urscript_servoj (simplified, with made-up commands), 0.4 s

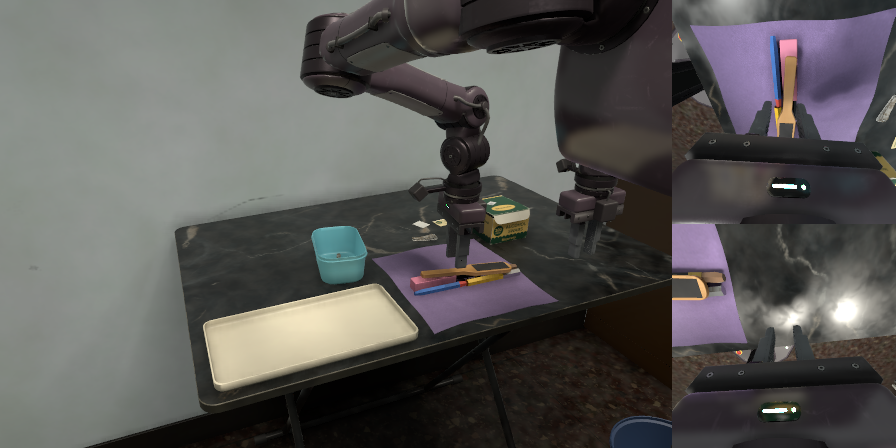R joints 51 55 -81 112 -76 -29 -37, 351 -211 820, 0 0 -100, -2 -100 0, 26. L joints 75 14 -107 85 -68 -12 61, 428 20 815, 0 0 -100, 99 -17 0, 35. Torso joints 786. Base. Camera -281 505 1272, 86 -29 -42, -33 -94 -3
right: servoj([0.8886, 0.9515, -1.4149, 1.9539, -1.3189, -0.5096, -0.6397])
right: rq_move(195)
left: servoj([1.3137, 0.2385, -1.8656, 1.4758, -1.1942, -0.2169, 1.0604])
left: rq_move(174)
set_torso([0.786])
set_base([0.000, 0.000, 0.0000])

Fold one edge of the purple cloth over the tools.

right: servoj([0.9006, 0.8989, -1.4665, 1.9580, -1.3109, -0.5386, -0.5792])
left: servoj([1.3433, 0.3071, -1.9307, 1.6142, -1.1529, -0.2375, 0.8173])
set_base([0.000, 0.000, -0.0001])
